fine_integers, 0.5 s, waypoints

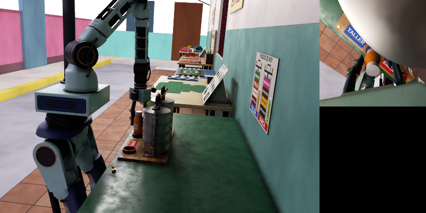R 222 267 85, -1 0 -100, 87 -50 -1, 68. Base. Camera 496 -1150 548, -12 96 -25, 99 13 5
22172,26749,8508,-27156,-15735,86,6803,0,0,0

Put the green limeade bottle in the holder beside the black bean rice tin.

22170,26781,11605,-27139,-15734,70,6794,-8,0,0
